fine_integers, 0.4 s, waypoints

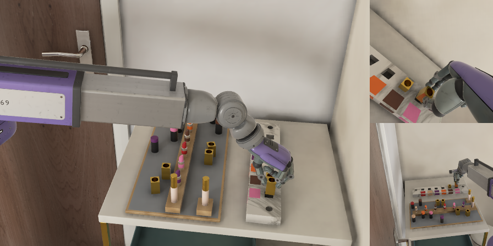R 750 338 892, 0 0 -100, 97 26 0, 17, tips 15 32 122, 24 65 123, 6 64 123, -8 29 64, -17 31 57. Base. Camera 874 -530 1619, -31 77 -55, 93 37 0
75023,33809,89246,19167,24881,-30,1727,1459,3210,12185,2360,6502,12289,595,6372,12293,-780,2852,6439,-1719,3121,5661,0,0,0

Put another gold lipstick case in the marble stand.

74959,33714,88457,18734,25205,-35,243,1602,4682,11675,2258,5691,12112,558,5528,11986,-792,2854,6326,-1674,3135,5723,4,23,5
